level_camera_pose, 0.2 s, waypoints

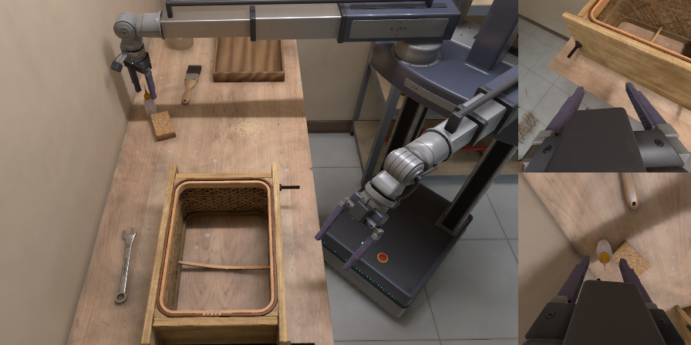R -377 860 1039, 1 100 0, 84 -1 -54, 57. L 165 803 427, -53 76 -38, -59 0 81, 80. Camera 966, 0 78 63, 100 0 0
R406715510501600500584499446057 L541701357447576462441500581080

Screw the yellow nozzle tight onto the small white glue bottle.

R406715510501600500584499446060
